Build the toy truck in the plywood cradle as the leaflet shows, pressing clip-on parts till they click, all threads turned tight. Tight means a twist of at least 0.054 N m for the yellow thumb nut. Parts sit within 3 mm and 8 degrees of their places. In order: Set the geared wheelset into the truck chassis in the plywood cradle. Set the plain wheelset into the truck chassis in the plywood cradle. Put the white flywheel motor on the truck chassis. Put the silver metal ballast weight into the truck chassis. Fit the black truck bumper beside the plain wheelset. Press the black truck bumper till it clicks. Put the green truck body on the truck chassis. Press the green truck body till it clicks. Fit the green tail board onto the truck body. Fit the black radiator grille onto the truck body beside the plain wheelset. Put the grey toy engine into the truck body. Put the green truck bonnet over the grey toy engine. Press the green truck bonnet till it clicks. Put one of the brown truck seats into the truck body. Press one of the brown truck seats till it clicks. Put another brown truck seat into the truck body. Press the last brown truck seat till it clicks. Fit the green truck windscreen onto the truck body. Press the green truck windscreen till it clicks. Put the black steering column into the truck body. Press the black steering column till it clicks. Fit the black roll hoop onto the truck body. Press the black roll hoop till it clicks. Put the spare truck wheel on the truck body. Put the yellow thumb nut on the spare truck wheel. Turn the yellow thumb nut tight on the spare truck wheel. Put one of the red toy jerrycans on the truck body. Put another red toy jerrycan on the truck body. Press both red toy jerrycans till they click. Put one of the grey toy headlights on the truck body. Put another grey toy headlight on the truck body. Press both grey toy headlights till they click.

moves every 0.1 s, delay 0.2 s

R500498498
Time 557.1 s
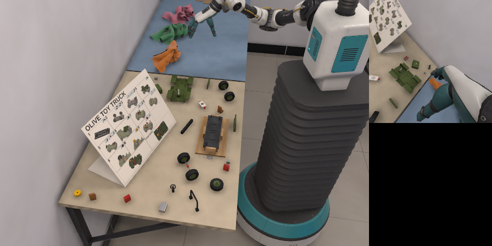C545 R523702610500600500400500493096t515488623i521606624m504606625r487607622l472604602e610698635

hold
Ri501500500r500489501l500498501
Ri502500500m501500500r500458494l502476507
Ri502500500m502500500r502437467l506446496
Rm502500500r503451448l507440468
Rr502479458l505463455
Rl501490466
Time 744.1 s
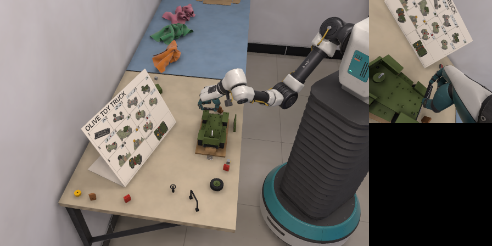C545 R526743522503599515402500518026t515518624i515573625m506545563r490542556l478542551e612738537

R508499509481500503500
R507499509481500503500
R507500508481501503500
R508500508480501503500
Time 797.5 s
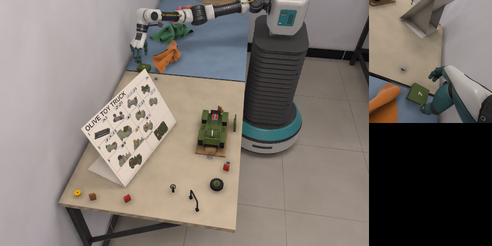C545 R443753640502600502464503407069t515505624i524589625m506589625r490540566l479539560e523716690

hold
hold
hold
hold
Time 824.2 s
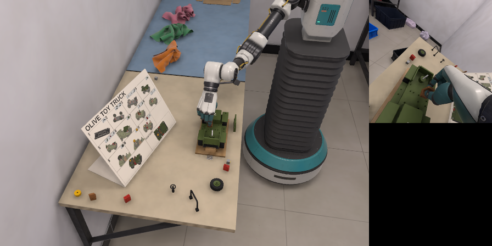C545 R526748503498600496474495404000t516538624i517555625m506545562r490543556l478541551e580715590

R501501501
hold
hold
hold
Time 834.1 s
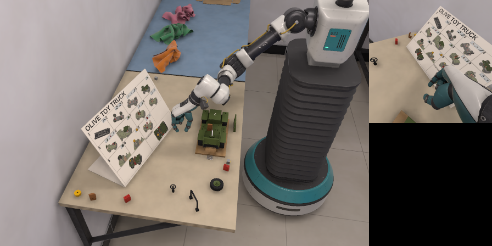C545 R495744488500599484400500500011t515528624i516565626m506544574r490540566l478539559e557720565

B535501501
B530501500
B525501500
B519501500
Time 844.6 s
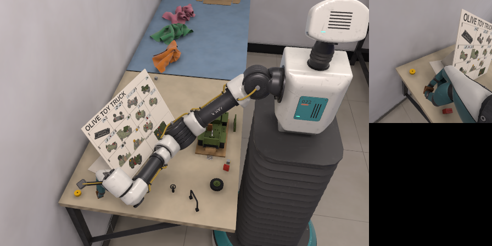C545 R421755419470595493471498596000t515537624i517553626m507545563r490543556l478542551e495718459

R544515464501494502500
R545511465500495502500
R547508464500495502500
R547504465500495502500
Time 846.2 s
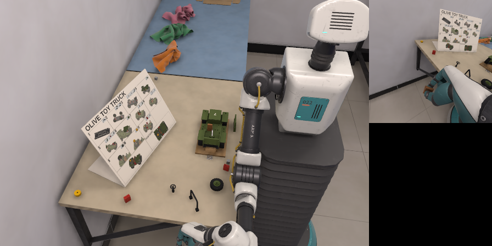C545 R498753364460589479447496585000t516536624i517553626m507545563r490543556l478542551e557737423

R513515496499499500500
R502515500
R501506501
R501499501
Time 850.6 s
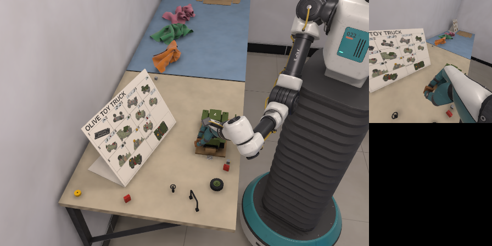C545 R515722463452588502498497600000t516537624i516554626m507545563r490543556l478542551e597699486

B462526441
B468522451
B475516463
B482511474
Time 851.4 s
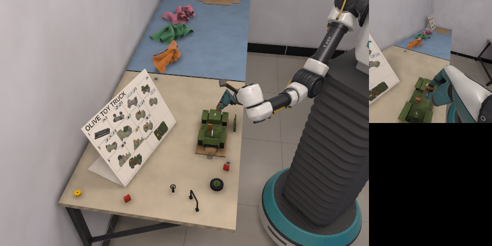C545 R535721501454588512520497598000t516537624i516554626m507545563r490543556l478542551e619699505

hold
hold
hold
hold
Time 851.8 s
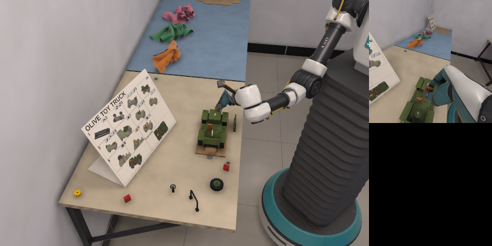C545 R534722500454588512520497598000t516537624i516554626m507545563r490543556l478542551e619699505

hold
hold
R501498500
R502500500
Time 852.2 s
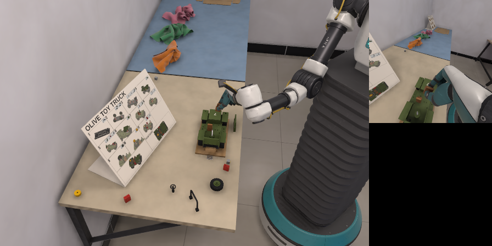C545 R534722500454588512520497598000t516537624i516554626m507545563r490543556l478542551e620699505

R502511501
R502524501
R502538502
R503545503
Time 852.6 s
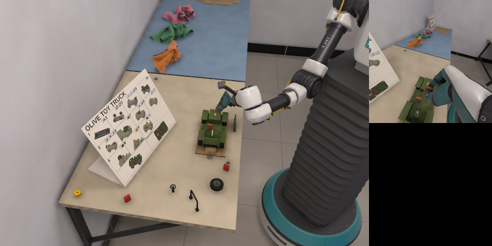C545 R534725500454588512520497598000t516537624i516554626m507545563r490543556l478542551e620699506

R503542503
R502531502
R501515500
R502505500
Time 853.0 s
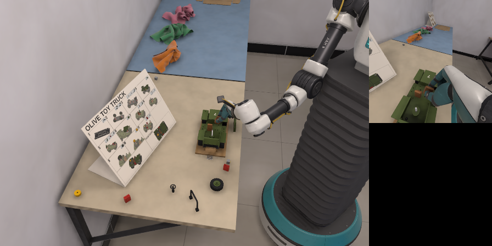C545 R535743501454588513520496598000t516537624i516554626m507545563r490543556l478542551e622701508

hold
hold
R501497499500501499500
R500497499500501497500
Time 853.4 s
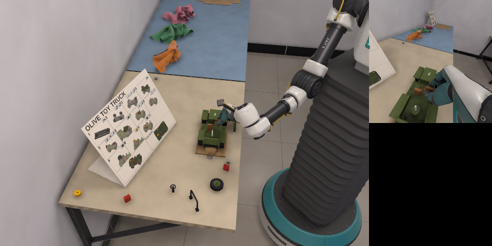C545 R535745502454588512520497598000t516537624i516554626m507545563r490543556l478542551e622702508

R499497499501501497500
R499497499501501497500t500511497
R500497499500502497500
R500498499500502497500
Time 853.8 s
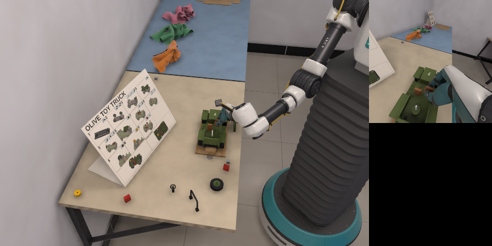C545 R535745501458590514521495598000t515537624i516554626m507545563r490543556l478542551e619700507

R501504500
R501508500
R502511500
R502510499
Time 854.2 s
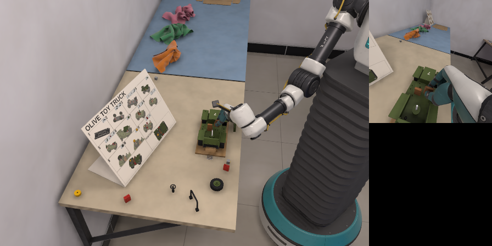C545 R534747501460591515523494597000t515537624i516554626m507545563r490543556l478542551e617698507

R502506499
hold
hold
hold
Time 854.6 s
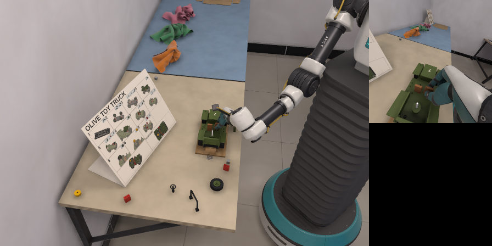C545 R535750501460591514523495597000t515537624i516554626m507545563r490543556l478542551e617698506

R501498501500499500500
R501499501499498501500
R502499501499497502500
R502500500499497502500
R502503500
R501506500500499501500
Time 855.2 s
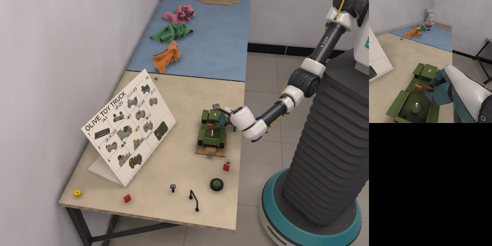C545 R535750501459590512520496598000t515537624i516554626m507545563r490543556l478542551e619700508

R501505500
R501501500
hold
hold
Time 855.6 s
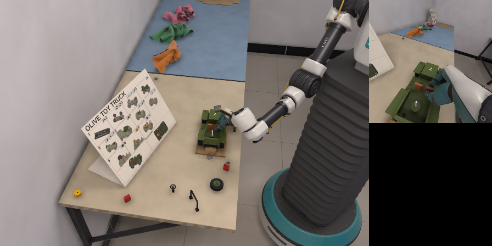C545 R535752501458590512519496598000t515537624i516554626m507545563r490543556l478542551e619700508

hold
hold
R501499500
hold
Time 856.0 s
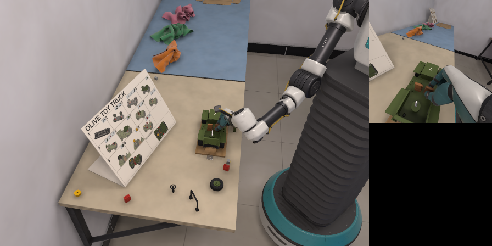C545 R535752501458590512519496598000t515537624i516554626m507545563r490543556l478542551e619700508

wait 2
Rt501506498i501494498
Rt501500500i500499500
Rt500498500i500502500
Rt500496500i500504500
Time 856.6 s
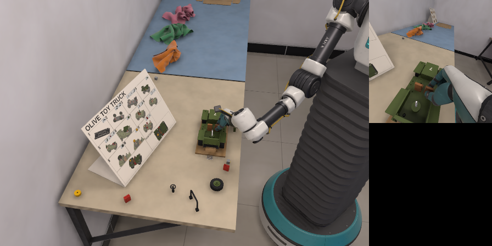C545 R535753501458590512519496598000t515537624i516554626m507545563r490543556l478542551e619700508

Rt499496500i499505500
Rt500497500i499505500m500500501r500500501
R501498500t500500499m500501504r500498503l500499501
Rt500501500m500500505r500498506l501498505
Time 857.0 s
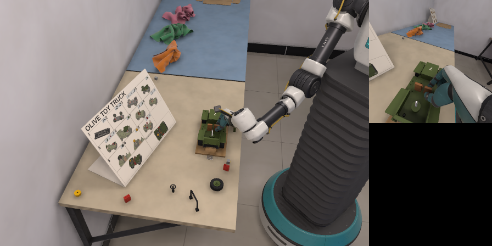C545 R535753501458590512519496598004t515533624i516558626m507545563r490543556l478542551e619700508

Rm500499507r500499504l500499504
Rm500499506l500499503
Rm500500502r500500502l500500502
Rm500500502
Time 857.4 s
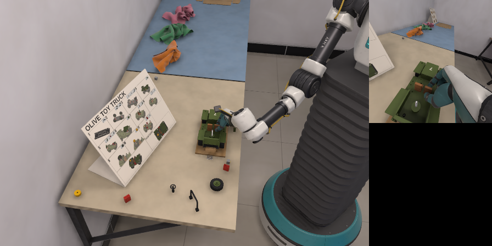C545 R535753501458590512519496598005t515533624i515561626m507544570r490541561l478540555e619700508

Rr500500502l501500502
Rr500500502
R501498500499500498500m499500502r500500502l500500502
R500498500497500496500r500500502l500500502
R499497500496500495500
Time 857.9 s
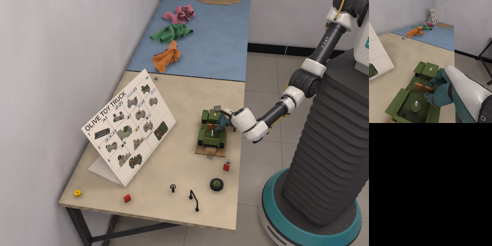C545 R535753501458590512519496598005t515533624i515561626m507544573r490541564l479539558e619700508

R500497500497500495500
R500498500497500495500
R500498500497500494500
R500497500497500494500
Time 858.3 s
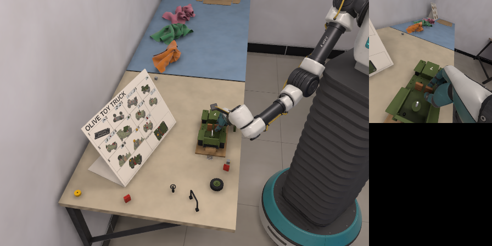C545 R534753501465593507519500598005t515533624i515561626m506544574r490541566l478539559e617699508

R500497500497500495500
R500498500497500495500
R500498501497500495500
R500498501497500494500
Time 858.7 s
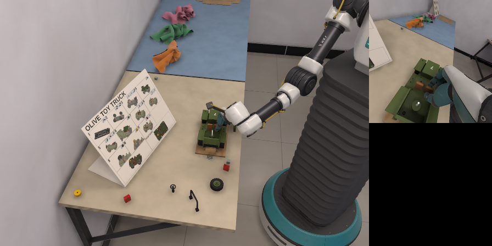C545 R534752501471596503519503598005t515533624i515561626m506544574r490541566l478539559e615698509

R500497500497500494500
R500497500497500495500
R500498500497500495500
R500498500496499495500
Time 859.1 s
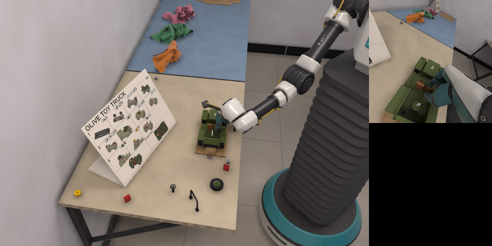C545 R534752501480598498519506598005t515533624i515561626m506544574r490541566l478539559e611696509

R500497500496499494500
R500497500497499495500
R500498500497500495500
R501499500497500495500
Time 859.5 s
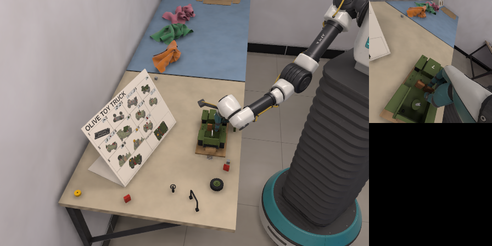C545 R533752501486599493519509598005t515533624i515561626m506544574r490541566l478539559e610695510

R500498501497499494500
R500498500497499494500
R500499500497499495500i500500499
R500503499
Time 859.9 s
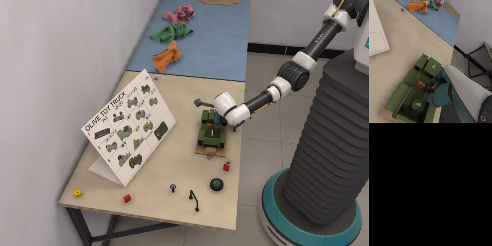C545 R533752501495599488519512597005t515533624i515561626m506544574r490541566l478539559e606692511

R501508499499500499500
R502511498
R502513497
R502514496i499503502
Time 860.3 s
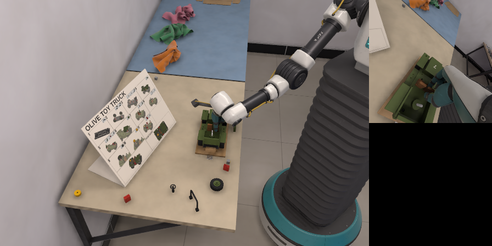C545 R533753502497599487519513597004t515533624i516559624m506544575r490541566l478539559e604690510

Ri499504502
Ri499505503
Ri499507503
hold
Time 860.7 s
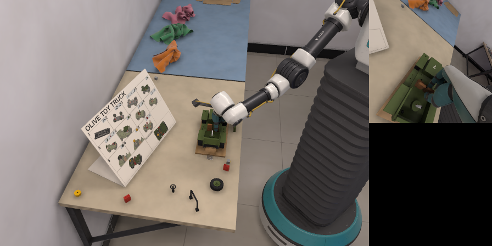C545 R533753502496599488519513597003t515533625i516557624m506544575r490541566l478539559e603690510

R502510496i499508503
R502503497
R502495498i499508502
R502486500
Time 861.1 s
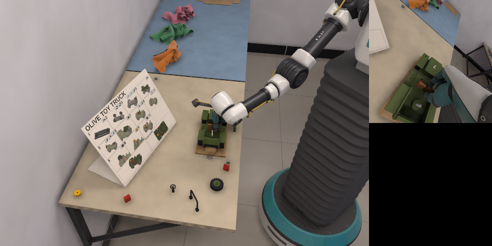C545 R533752501497599487519513597004t515533625i516559626m506544575r490541566l478539559e604690510

R502478500
R503475500i500498499
R503480500i500496499
R502489500
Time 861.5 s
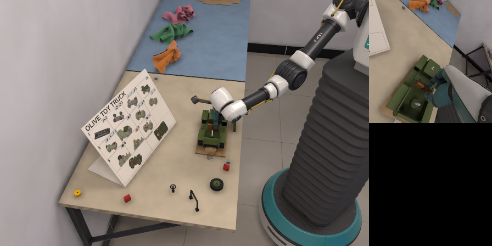C545 R533746501497599486519514597007t515533624i515565627m506544575r490541566l478539559e605692511

Ri500498499
hold
hold
R502506499
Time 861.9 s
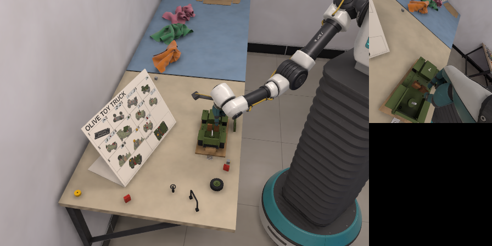C545 R533744501498599486519514597005t515533625i515561625m506544575r490541566l478539559e605692511

R502513499
R502518499
R501517499
R502516498
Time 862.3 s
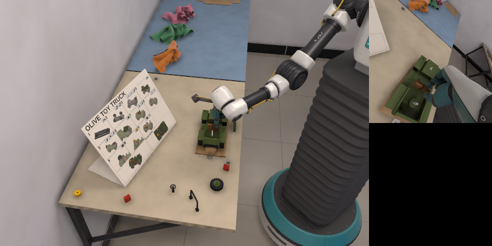C545 R533749501498599486519514597005t515533625i516560625m506544575r490541566l478539559e605692511

R503513498
R503511498
R504514497
R504514496i499503502
